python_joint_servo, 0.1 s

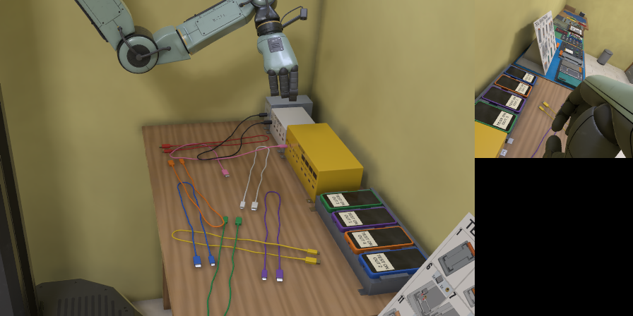R joints -1 25 93 -40 -107 86, 660 -118 288, 21 -2 -98, -12 -99 -1, 0, tips 22 42 129, 24 71 131, 8 52 89, -13 48 80. Torso joints 820. Base. Camera 220 -1333 830, 22 84 -49, 97 -22 5
arm.servo_j([-0.019, 0.442, 1.616, -0.698, -1.870, 1.506])
arm.gripper.move(0.000)
arm.move_thumb(0.022, 0.042, 0.129)
arm.move_index(0.024, 0.071, 0.131)
arm.move_middle(0.008, 0.052, 0.089)
arm.move_ring(-0.013, 0.048, 0.080)
torso.move(0.820)
base.move(0.000, 0.000, 0.000)

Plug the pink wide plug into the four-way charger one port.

arm.servo_j([-0.051, 0.454, 1.538, -0.705, -1.906, 1.641])
arm.gripper.move(0.006)
arm.move_thumb(0.022, 0.038, 0.129)
arm.move_index(0.023, 0.075, 0.131)
